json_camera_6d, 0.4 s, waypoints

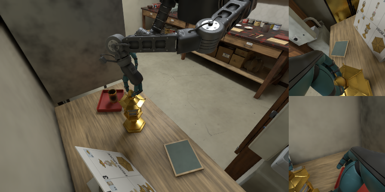R -89 -163 824, 11 99 -5, -99 10 -8, 42, tips 15 8 124, 15 85 126, 7 44 74, -10 40 66. L -64 -21 677, -15 66 74, -83 -49 28, 21, tips 15 -29 125, 24 -65 126, 6 -64 125, -10 -43 56. Camera 690, -2 -75 -66
{"right": {"position": [-0.089, -0.163, 0.824], "rotation": [0.070, -0.059, -0.996, -0.992, 0.103, -0.076], "gripper": 0.042, "thumb": [0.015, 0.008, 0.124], "index": [0.015, 0.085, 0.126], "middle": [0.007, 0.044, 0.074], "ring": [-0.010, 0.040, 0.066]}, "left": {"position": [-0.064, -0.021, 0.677], "rotation": [-0.545, 0.567, -0.618, -0.825, -0.493, 0.276], "gripper": 0.021, "thumb": [0.015, -0.029, 0.125], "index": [0.024, -0.065, 0.126], "middle": [0.006, -0.064, 0.125], "ring": [-0.010, -0.043, 0.056]}}

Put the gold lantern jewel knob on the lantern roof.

{"right": {"position": [-0.089, -0.163, 0.825], "rotation": [0.070, -0.060, -0.996, -0.992, 0.104, -0.076], "gripper": 0.042, "thumb": [0.015, 0.008, 0.125], "index": [0.015, 0.085, 0.126], "middle": [0.007, 0.044, 0.074], "ring": [-0.010, 0.040, 0.066]}, "left": {"position": [-0.064, -0.020, 0.676], "rotation": [-0.798, 0.414, -0.438, -0.594, -0.662, 0.458], "gripper": 0.006, "thumb": [0.016, -0.041, 0.121], "index": [0.022, -0.056, 0.123], "middle": [0.006, -0.059, 0.123], "ring": [-0.011, -0.043, 0.056]}}
